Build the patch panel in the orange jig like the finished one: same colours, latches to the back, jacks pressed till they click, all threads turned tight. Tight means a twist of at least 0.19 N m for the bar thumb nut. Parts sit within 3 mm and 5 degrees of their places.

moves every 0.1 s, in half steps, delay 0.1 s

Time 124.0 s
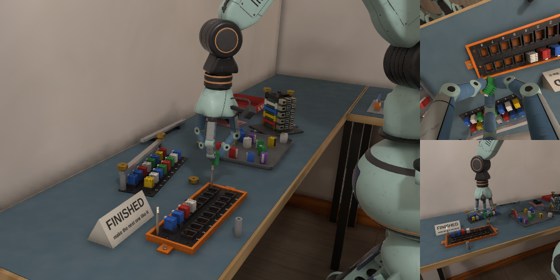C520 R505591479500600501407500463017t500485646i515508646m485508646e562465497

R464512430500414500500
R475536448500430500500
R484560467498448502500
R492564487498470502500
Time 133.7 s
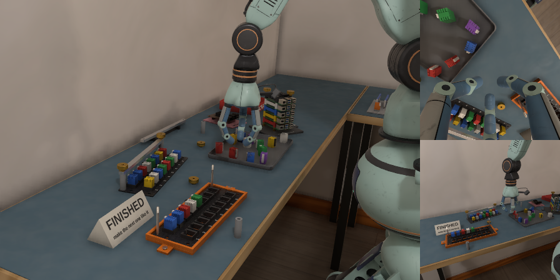C520 R524595521500600499484499401027t500478647i519511647m481511646e572459515

R552500613502486498500
R551502610502486498500
R544512599502486498500
R537524582502488498500
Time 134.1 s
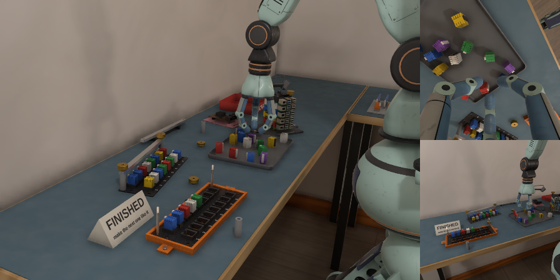C520 R536595545500600499494499400027t500478647i519511647m481511646e577458524

R524534556502490498500
R512538530502494500500
R505526511
R502510502
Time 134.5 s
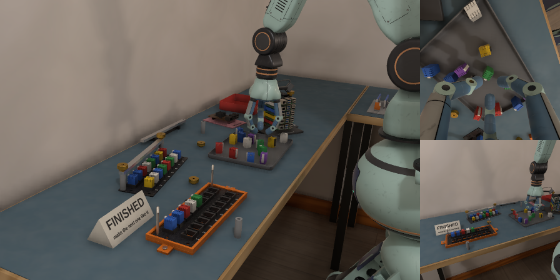C520 R542602557500600499502499400027t500478647i519511647m481511646e575462532

hold
hold
R500512500500498500500
R502526502
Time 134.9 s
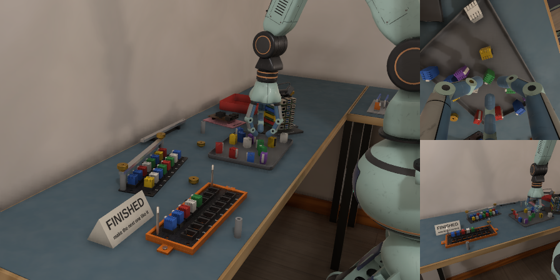C520 R542603558500600500502500400027t500478647i519511647m481511646e574463533

R502532502
R500528500
R500522500
R500516500t500505500i496497500m504498500
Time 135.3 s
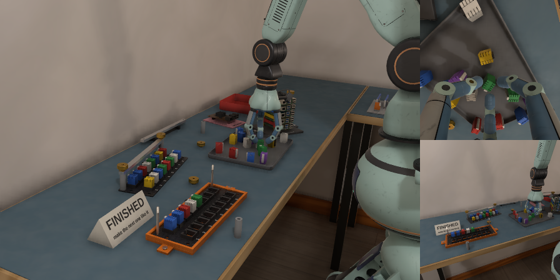C520 R542609558500600500503500400027t500478647i519511647m481511646e570467536

R500508500
Rt500505500i495497500
Rt500505500i495498500m504498500
Rt500502499i496498498m503499499
